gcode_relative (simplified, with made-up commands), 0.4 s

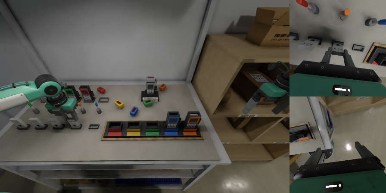R 471 -430 219, 0 0 -100, 7 -100 0, 110. L 471 402 89, 0 0 -100, 9 -100 0, 37. Base. Camera 137 6 570, 74 5 -67, 7 -100 0

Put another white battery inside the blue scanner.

T2 G91 G1 X0.0 Y0.6 Z4.4 A0.0 B0.2 C-0.2 S1.3
